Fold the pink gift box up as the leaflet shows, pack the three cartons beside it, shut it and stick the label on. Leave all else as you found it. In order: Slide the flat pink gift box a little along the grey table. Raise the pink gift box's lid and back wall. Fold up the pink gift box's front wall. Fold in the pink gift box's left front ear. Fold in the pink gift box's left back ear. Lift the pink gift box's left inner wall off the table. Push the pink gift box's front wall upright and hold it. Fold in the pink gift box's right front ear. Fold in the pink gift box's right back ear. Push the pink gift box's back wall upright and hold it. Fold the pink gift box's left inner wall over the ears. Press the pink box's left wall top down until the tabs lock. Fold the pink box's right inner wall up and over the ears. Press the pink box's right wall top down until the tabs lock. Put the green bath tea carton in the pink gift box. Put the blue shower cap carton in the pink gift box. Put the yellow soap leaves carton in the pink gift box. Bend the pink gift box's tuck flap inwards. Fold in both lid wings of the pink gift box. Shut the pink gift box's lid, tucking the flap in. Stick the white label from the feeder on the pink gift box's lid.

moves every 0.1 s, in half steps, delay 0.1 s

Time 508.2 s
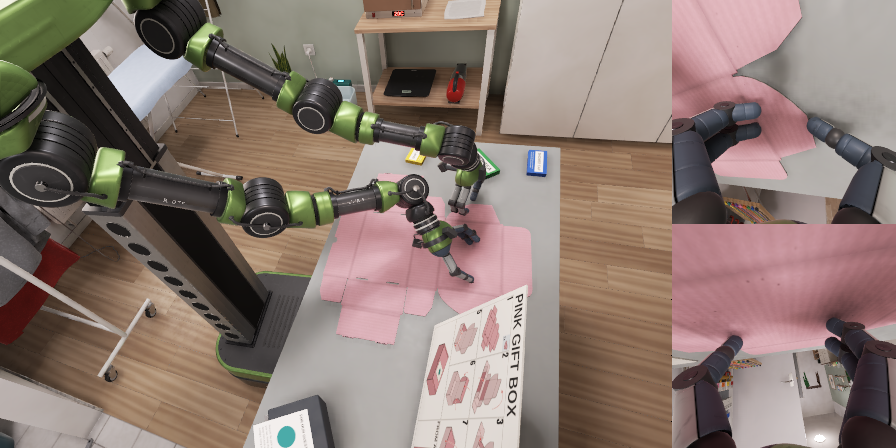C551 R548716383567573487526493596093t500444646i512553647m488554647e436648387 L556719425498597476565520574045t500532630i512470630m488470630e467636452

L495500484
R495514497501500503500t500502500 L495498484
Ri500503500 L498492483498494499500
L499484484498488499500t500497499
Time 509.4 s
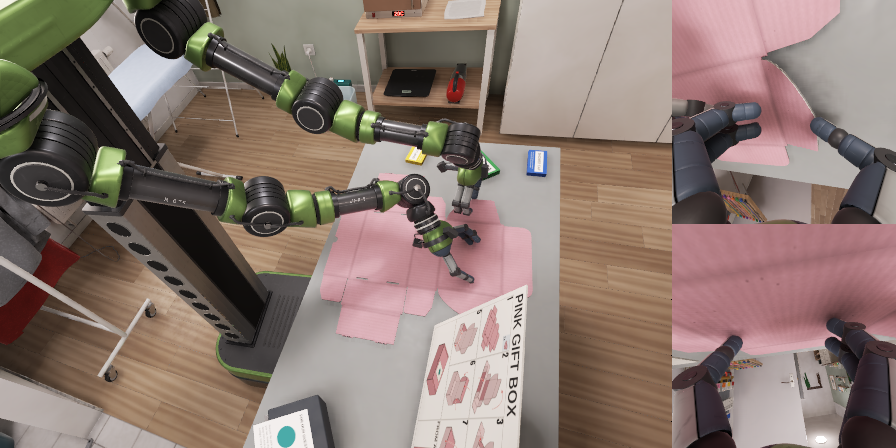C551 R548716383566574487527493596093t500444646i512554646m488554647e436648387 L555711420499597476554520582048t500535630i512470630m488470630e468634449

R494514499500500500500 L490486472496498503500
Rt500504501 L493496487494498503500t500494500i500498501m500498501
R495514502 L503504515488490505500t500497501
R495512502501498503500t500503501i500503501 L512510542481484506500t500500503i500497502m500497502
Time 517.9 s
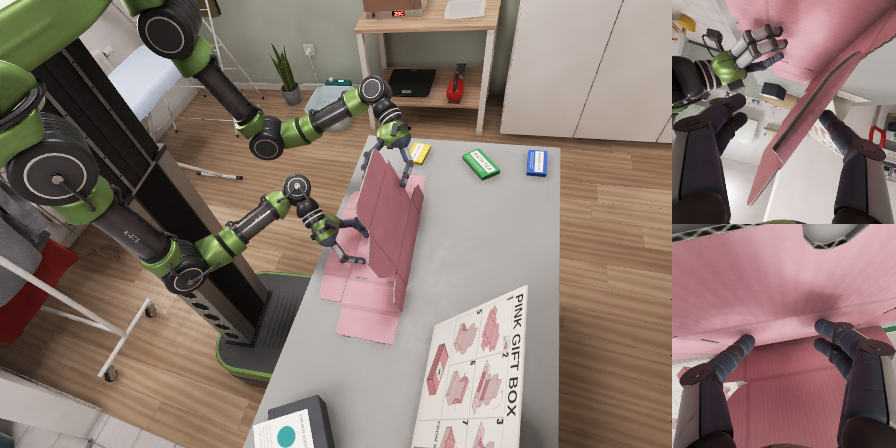C551 R482716401577562485527490596066t500458646i512541646m488541647e375677374 L504682429470547417595520477079t500548648i512452648m488452648e420674478

L574500467497470514500t500494498i500505499m500505499
L574504467498468517500t500506498i500498499m500498499
L574508471501468519500t500508498i500495499m500495499
Rt500497500 L570510474503470520500t500506498i500496499m500496499
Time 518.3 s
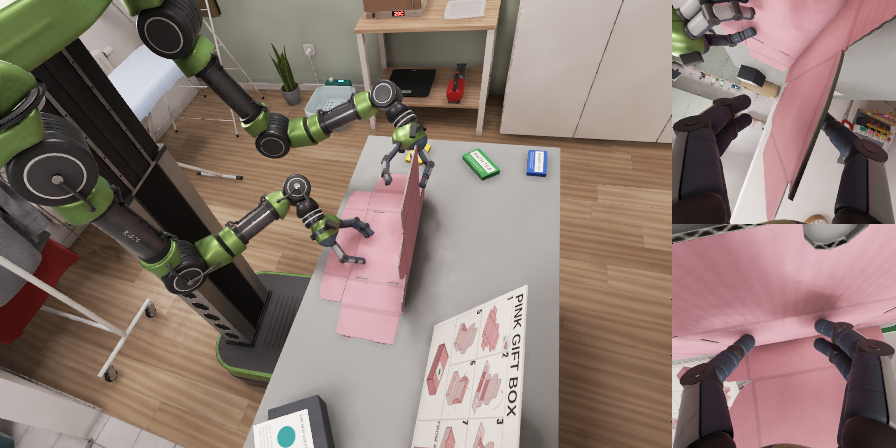C551 R482716401577562485527490596066t500458646i512541647m488541647e375677374 L517682423481542411596528493074t500546646i512455647m488455647e426672477

L565512484509470521500t500501499
L558512497513470523500t500497500i500502500m500502500
L551506520519466528500t500494501i500504500m500504500
L545498544524462535500t500490500i500508500m500508500
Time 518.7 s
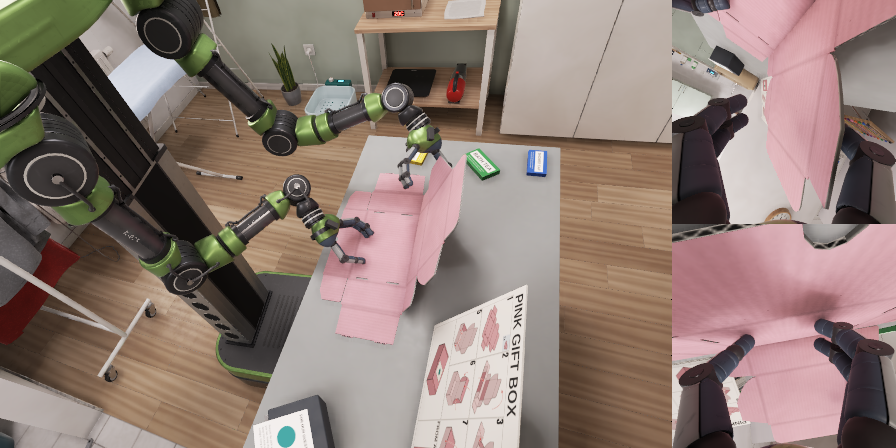C551 R482716401577562485526490596066t500458645i512541647m488541647e375677374 L528684421491545411591540511079t500549645i512453647m488453647e432669475

L534482570531456541500t500497500i500502500m500502500
L521474581532454542500t500502500i500499500m500499500
L509476564523466530500t500504500
L503486533512482515500
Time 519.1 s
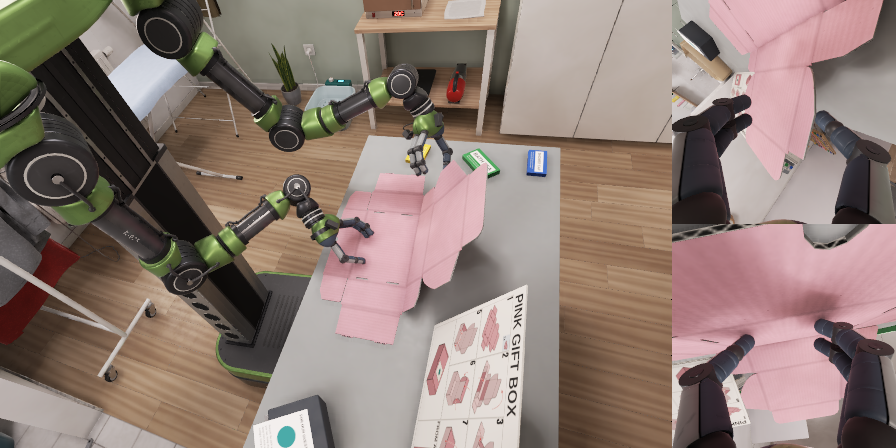C551 R482716401577562485526490596066t500458645i512541647m488541647e375677374 L534682432500558418573556540072t500545645i512456647m488456647e438666475

hold
hold
L498500499502500501500
hold
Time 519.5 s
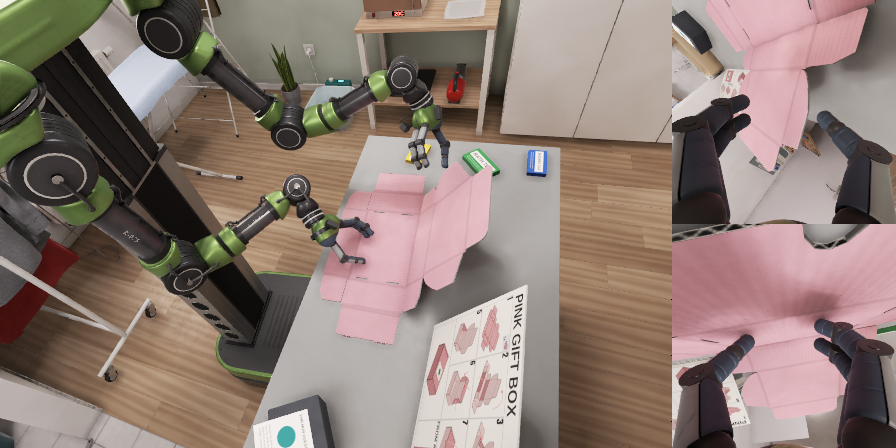C551 R482716401577562486526490596066t500458645i512541647m488541647e375677374 L534681435502560420569557545074t500546645i512455647m488455647e440665475

hold
L501500498
R496510498
R496492498505498503500
R499470497515500501500 L498500499
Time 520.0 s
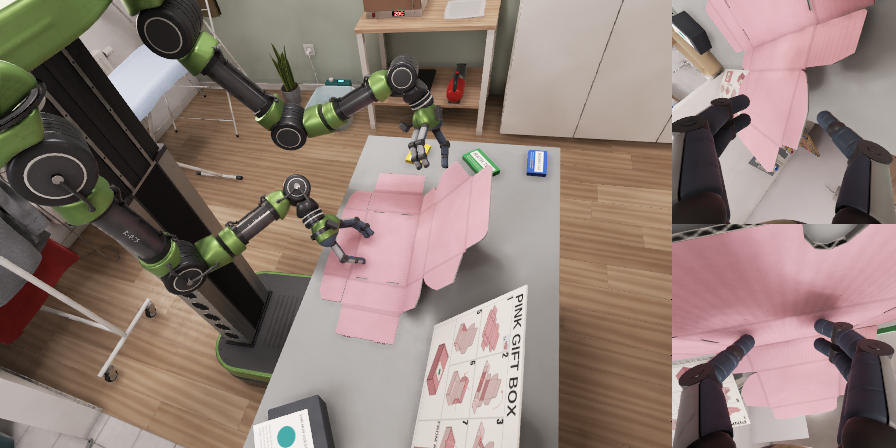C551 R482716401577563486526490596066t500458645i512541647m488541647e375677374 L534681435502561421568557545074t500546645i512455647m488455647e440665475

R500448496531504501500i500501500 L494498499499498502500
R503438490548510498500t500500499i500497499 L486498497498492504500t500497500i500502500m500502500
R503448486564516499500t500501500 L479502493497486505500t500494500i500505500m500505500
R508462481570524500500 L473506491495480509500t500498500i500502500m500502500
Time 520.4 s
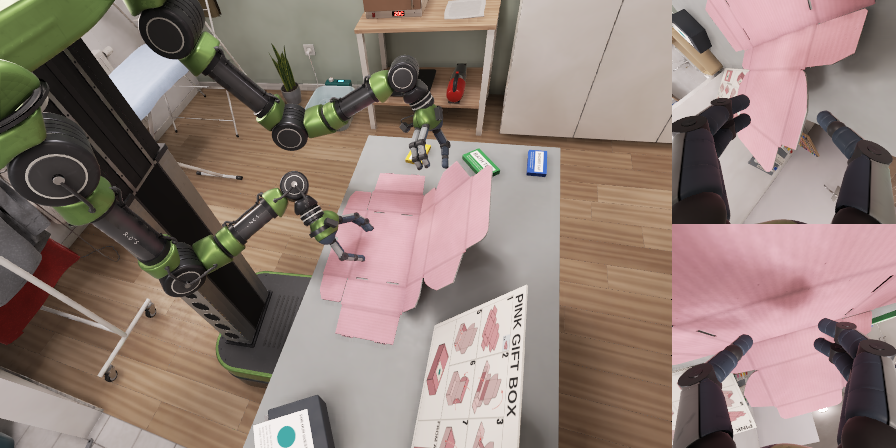C551 R482710401576565494528476593070t500456646i512545647m488541647e373677372 L534681435502561420567558546074t500546645i512455647m488455647e439666475

R511474479573528502500t500501500i500498500 L472508490494478511500t500495500i500504500m500504500
R515480481573532502500i500499500m500501500 L470510489493476512500t500501500i500500499m500500499
R516486479573532502500 L467510490491474513500t500497500i500503500m500503500
R513488480572534504500 L465512489491472513500t500501500i500499500m500499500
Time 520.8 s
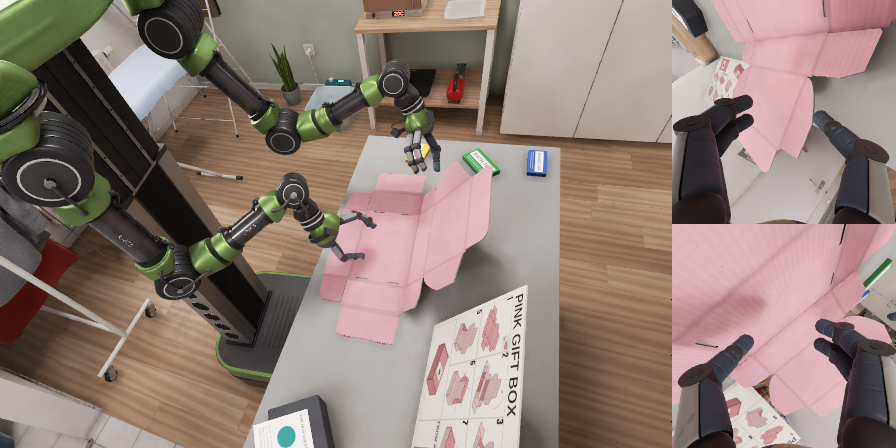C551 R484705398576565509541442570067t500457645i512542647m488541647e372677371 L530682433509559419558563552065t500541645i512459646m488459646e434668475

R511490479571536506500 L463510489493472514500t500496499i500503500m500503500
R513492480570538509500t500499500i500501500 L461510488493472514500t500502500i500499500m500499500
R515494481569540511500 L459510488492472516500t500495499i500504499m500504499
R516494482569540516500 L459512488492470516500t500502499i500498500m500498500
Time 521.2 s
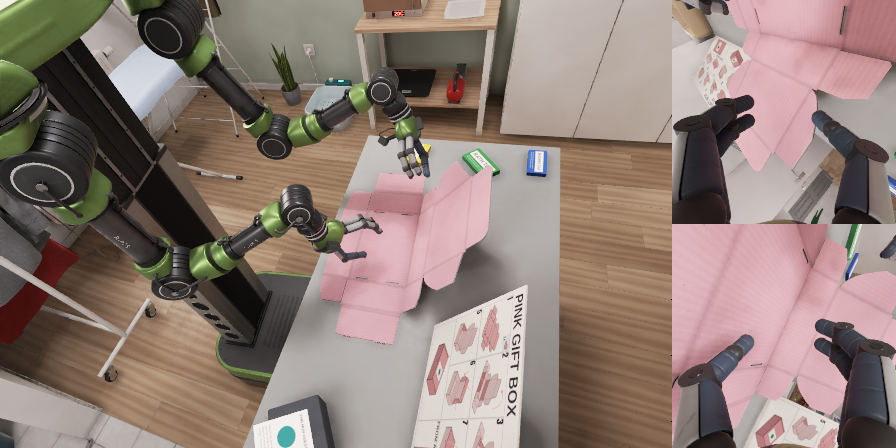C551 R487703395577561520554422530068t500457645i512542647m488542647e372677370 L524684431518556419543570557063t500540645i512460646m488460646e426671474

R516494483568540517500 L459512488492470516500t500495499i500503500m500503500
R517494484565540523500t500499500m500501500 L456512488492468516500t500503496i500499495m500499495
R518494482563540526500 L455510487489468517500t500498499i500501499m500502499
R522492484560540532500 L452512488489466517500t500493498i500505499m500505499
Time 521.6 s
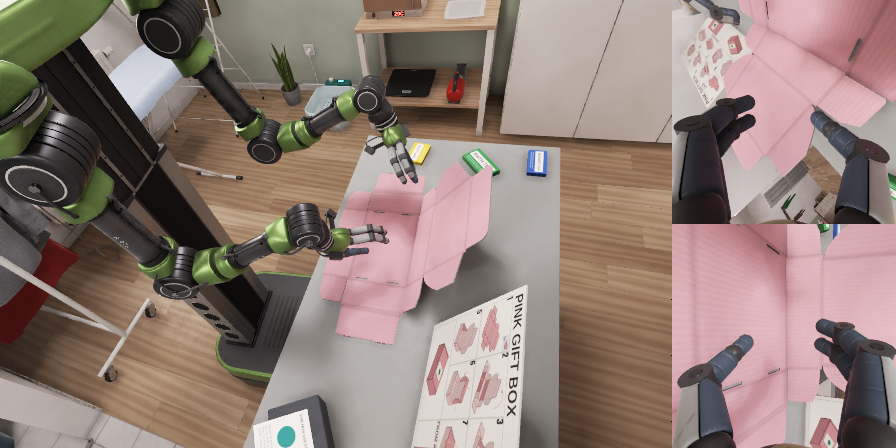C551 R490702392576560525564425484069t500457645i512542646m488542647e375677370 L518686429527554420526576560059t500538644i512461645m488461645e418674474

R523492487557538537500 L448514486488464519500t500500499i500499500m500499500
R525490491552538543500t500499500i500501500m500501500 L444514486490460519500t500496499i500504499m500503499
R528490494546538549500 L439514486489458521500t500505496i500498496m500498496
R530492500539542554500t500499500i500502500m500502500 L433516485489456521500t500501494i500500493m500500493
